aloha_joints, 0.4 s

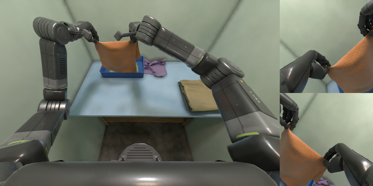R joints 84 16 -68 91 26 -69 57, 623 39 346, 50 14 -85, 82 23 52, 1, tips 16 44 122, 20 60 126, 5 59 125, -13 53 122, -27 55 109. L joints 54 26 -11 102 31 -78 10, 623 247 348, 51 -9 -85, -84 15 -52, 0, tips 14 -44 122, 24 -55 126, 4 -56 125, -13 -49 121, -27 -52 109. Torso joints 309. Base. Head 0 52. Camera 82 1 591, 59 0 -81, 0 -100 0
[0.935, 0.460, -0.197, 1.777, 0.537, -1.356, 0.170, 0.00, 0.014, -0.044, 0.122, 0.024, -0.055, 0.126, 0.004, -0.056, 0.125, -0.013, -0.049, 0.121, -0.027, -0.052, 0.109, 1.470, 0.275, -1.180, 1.590, 0.462, -1.210, 0.993, 0.01, 0.016, 0.044, 0.122, 0.020, 0.060, 0.126, 0.005, 0.059, 0.125, -0.013, 0.053, 0.122, -0.027, 0.055, 0.109, 0.309, 0.000, 0.000, 0.000, 0.000, 0.906]

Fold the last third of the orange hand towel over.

[0.876, 0.443, -0.212, 1.806, 0.497, -1.322, 0.190, 0.00, 0.019, -0.070, 0.108, 0.019, -0.035, 0.117, 0.005, -0.047, 0.121, -0.013, -0.049, 0.121, -0.027, -0.052, 0.109, 1.434, 0.321, -1.205, 1.630, 0.445, -1.186, 1.018, 0.00, 0.019, 0.069, 0.109, 0.020, 0.041, 0.118, 0.004, 0.050, 0.121, -0.013, 0.054, 0.121, -0.027, 0.055, 0.109, 0.310, 0.000, 0.000, 0.000, -0.001, 0.906]
